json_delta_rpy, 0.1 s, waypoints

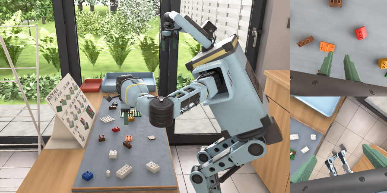R 459 -320 1111, 0 0 -100, -38 -93 0, 110. L 459 375 856, 1 0 -100, 44 -90 0, 26. Base. Camera -80 1413 1446, 36 -86 -36, -92 -39 0

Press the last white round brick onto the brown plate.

{"right": {"position": {"x": 0.0, "y": 0.6, "z": -0.6}, "rotation": {"roll": 0.3, "pitch": -0.2, "yaw": 0.5}}, "left": {"position": {"x": -19.0, "y": 78.3, "z": -1.8}, "rotation": {"roll": 0.0, "pitch": 0.4, "yaw": -0.1}}, "base": {"forward": 0.1, "left": 0.0, "turn_left": 0.0}}
